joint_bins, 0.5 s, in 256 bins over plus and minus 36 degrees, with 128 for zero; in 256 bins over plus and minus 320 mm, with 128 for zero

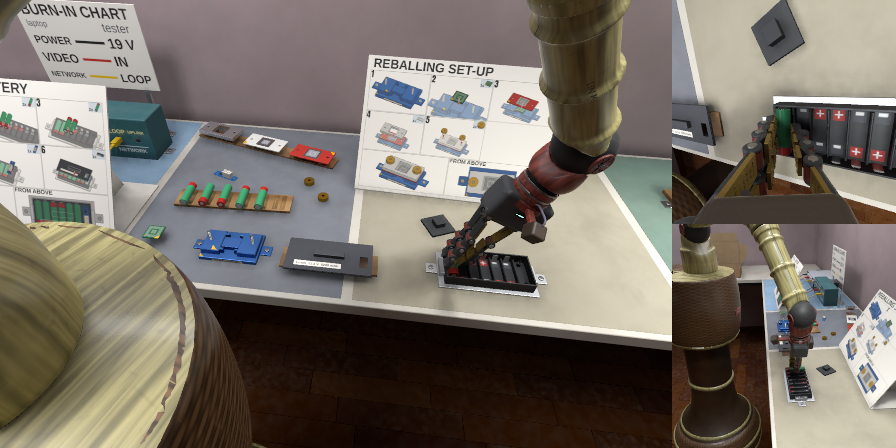R joints 38 56 27 60 16 58 -66, 550 -327 39, -12 39 -91, 27 -87 -41, 17. Torso joints 356. Base. Camera 20 -302 569, 67 28 -69, 41 -91 2

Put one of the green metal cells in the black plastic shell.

128 128 128 128 128 128 128 62 128 128 128 128
